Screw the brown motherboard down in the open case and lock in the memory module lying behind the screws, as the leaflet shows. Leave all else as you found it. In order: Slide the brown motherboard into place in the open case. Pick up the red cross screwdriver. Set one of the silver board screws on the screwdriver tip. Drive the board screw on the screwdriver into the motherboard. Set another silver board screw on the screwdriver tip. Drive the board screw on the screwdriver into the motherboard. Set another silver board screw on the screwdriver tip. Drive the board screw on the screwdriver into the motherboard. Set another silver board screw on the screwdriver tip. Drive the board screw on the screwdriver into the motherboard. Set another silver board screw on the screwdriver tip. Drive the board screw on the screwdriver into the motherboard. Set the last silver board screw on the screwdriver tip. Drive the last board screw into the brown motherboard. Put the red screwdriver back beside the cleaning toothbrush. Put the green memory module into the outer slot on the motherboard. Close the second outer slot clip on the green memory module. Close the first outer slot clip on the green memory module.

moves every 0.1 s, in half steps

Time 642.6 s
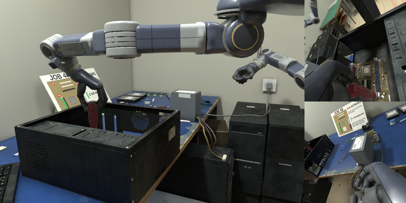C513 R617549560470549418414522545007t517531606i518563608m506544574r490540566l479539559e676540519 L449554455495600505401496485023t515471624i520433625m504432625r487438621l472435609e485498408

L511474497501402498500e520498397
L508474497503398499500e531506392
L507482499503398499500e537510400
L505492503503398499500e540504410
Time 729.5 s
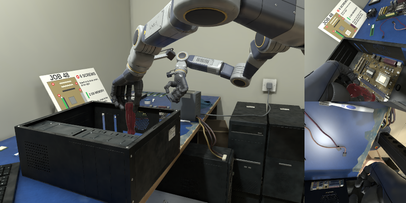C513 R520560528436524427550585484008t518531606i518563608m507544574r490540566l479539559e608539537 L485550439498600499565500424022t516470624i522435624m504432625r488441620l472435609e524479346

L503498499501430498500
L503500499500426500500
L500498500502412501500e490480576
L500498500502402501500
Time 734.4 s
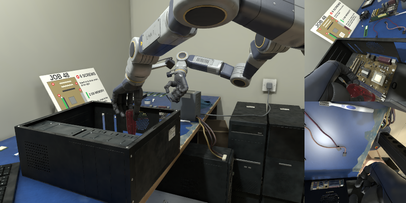C513 R520560528436524427550585484008t518531606i518563608m507544574r490540566l479539559e608539537 L486557439499600500547500412022t516470624i521435624m504432625r488441620l472435609e523481346

L500500496498566499500e492628480
L501500494500572500500
L502500496500580500500
L501500498499584502500
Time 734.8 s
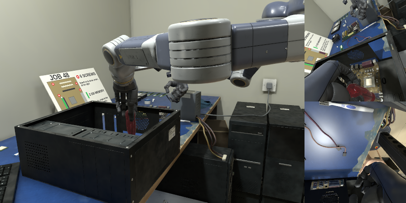C513 R520560528436524427550585484008t518531606i518563608m507544574r490540566l479539559e608539537 L485557438500600500492500400022t516470624i521435624m504432625r488441620l472435609e522503346

L503500499499584502500e481518571
L502500496499586502500
L500500496499586502500
L502500496500576500500
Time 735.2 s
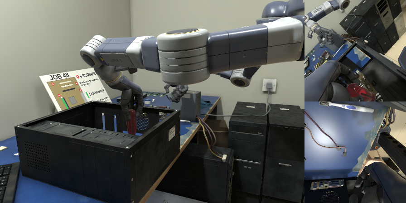C513 R520560528436524427550585484008t518531606i518563608m507544574r490540566l479539559e608539537 L485557438500600501434501425022t516470624i521435624m504432625r488441620l472435609e518506363

L503498499499546502500
hold
hold
hold
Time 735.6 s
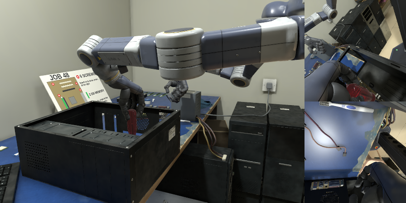C513 R520560528436524427550585484008t518531606i518563608m507544574r490540566l479539559e608539537 L485557438500600501425500434022t515470624i521435624m504432625r488441620l472435609e518505371

hold
hold
L501492498
L502484496500492500500e499488493
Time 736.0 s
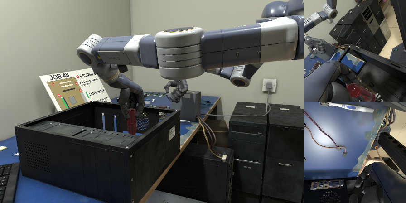C513 R519560528436524427550585484008t518531606i518563608m507544574r490540566l479539559e608539537 L485556439500600500425500434022t515470624i521435624m504432625r488441620l472435609e517505371

L502478496500456500500e500488448
L503476495500418500500e506494406
L505474496500402500500e519494395
L505476498502400501500e520478409
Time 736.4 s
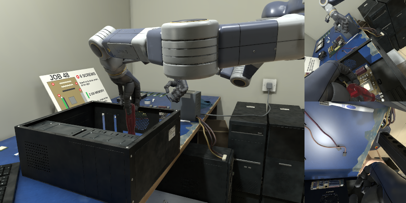C513 R519560528436524427550585485008t518531606i518563608m507544574r490540566l479539559e608539537 L485551438499600499476499403022t515470624i521435624m504432625r488441620l472435609e519502353

Re496498503 L504484500502406501500e520456431
L504494500503414499500e517440455
L502496501502422501500
L503502499502428501500e509426500
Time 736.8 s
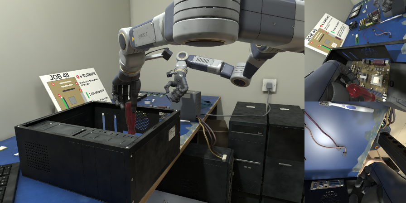C513 R520560528436524427550585484008t518531606i518563608m507544574r490540566l479539559e608538537 L485550439499600499539499408022t515470624i521435624m504432625r488441620l472435609e523490343

L502498501502432501500
L504498500501434498500
L504498500501432498500e497468532
L502498501502430501500
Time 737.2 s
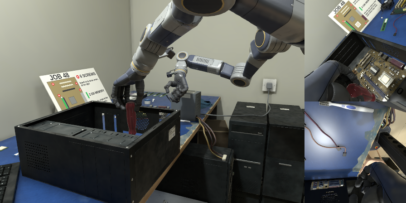C513 R520560528436524427550585484008t518531606i518563608m507544574r490540566l479539559e608539537 L486550439500600499579500439022t515470624i521435624m504432625r488441620l472435609e524476348

L500498500502422501500
L499498497500408500500e488480579
L501498498500400500500
L500498500500396500500e488504600
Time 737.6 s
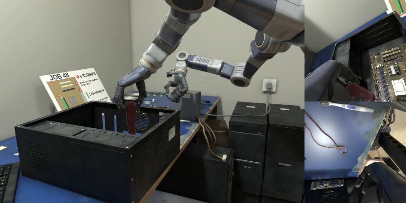C513 R520560528436524427550585484008t518531606i518563608m507544574r490540566l479539559e608538537 L485550439500600500600500504022t515470624i521435624m504432625r488441620l472435609e521473363

L503500499500396500500
L501498498498398499500e498522598
L502500496499398497500
L504500497501396498500e506538589
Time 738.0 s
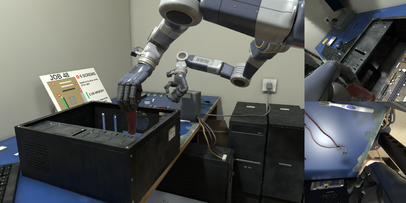C513 R519560528436524427550585484008t518531606i518563608m507544574r490540566l479539559e608539537 L484550439500600500567500574022t515470624i521435624m504432625r488441620l472435609e521478383

L505508496501396498500
L505514496501398498500
L505520496498422499500
L503518495498464499500i499518494
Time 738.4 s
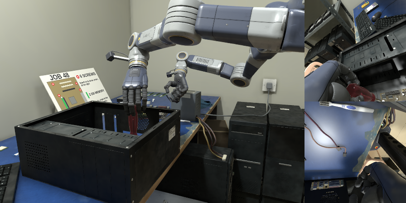C513 R519560528436524427550585484008t518531606i518563608m507544574r490540566l479539559e608539537 L485553439500600499512501599022t515470624i521435624m504432625r488441620l472435609e523488399

L502514496
L502508496
L502504496
L502502496
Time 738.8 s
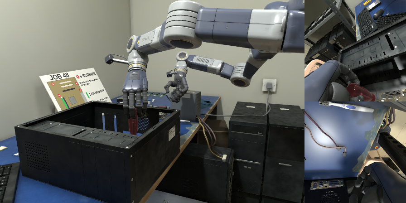C513 R520560528436524427550585484008t518531606i518563608m507544574r490540566l479539559e608539537 L485555439501600499508501600022t515470624i522435625m504432625r488441620l472435609e523490400

hold
hold
L504498497
Le503494506
hold
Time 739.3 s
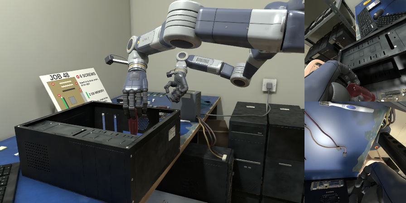C513 R519560528436524427550585484008t518531606i518563608m507544574r490540566l479539559e608539537 L485556439501600499508501600022t515470624i522435625m504432625r488441620l472435609e523490400

hold
L501500498
L499502497
L502502496
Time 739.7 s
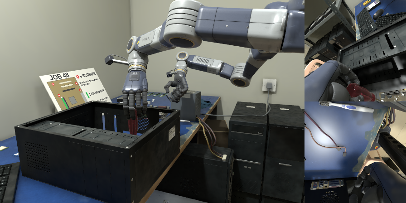C513 R520560528436524427550585484008t518531606i518563608m507544574r490540566l479539559e608539537 L484556439501600499508501600022t515470624i522435625m504432625r488441620l472435609e523490400

L504502497
L502502496
L502502496
hold
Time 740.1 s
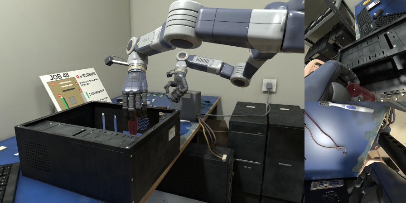C513 R520560528436524427550585484008t518531606i518563608m507544574r490540566l479539559e608539537 L484557439501600499508501600022t515470624i522435625m504432625r488441620l472435609e523490400

hold
L503500499500536500500
L503500499500572500500
L504500497500584500500e487464448
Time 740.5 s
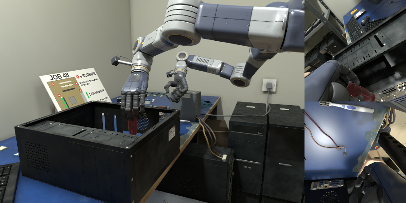C513 R520560528436524427550585484008t518531606i518563608m507544574r490540566l479539559e608539537 L484557439500600499535501594022t515470624i522435625m504432625r488441620l472435609e522487395

L504500497500584500500
L504500497500584500500e493466440
L504500497500584500500
L504500497500584500500e498474431
